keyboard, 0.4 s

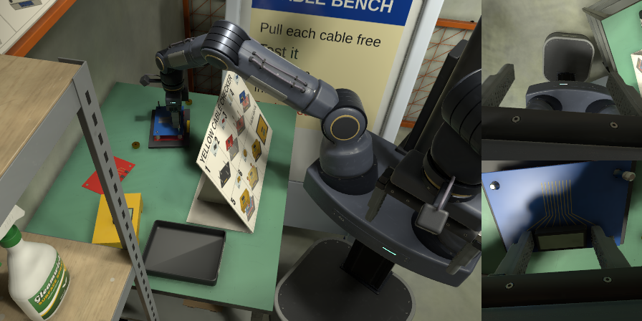R -179 927 1030, 0 100 0, -7 0 100, 68. L 252 477 299, 0 100 0, -75 0 66, 110. Base. Camera 987, 3 74 67, 100 -4 0

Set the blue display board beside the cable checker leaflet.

R> w1 x40
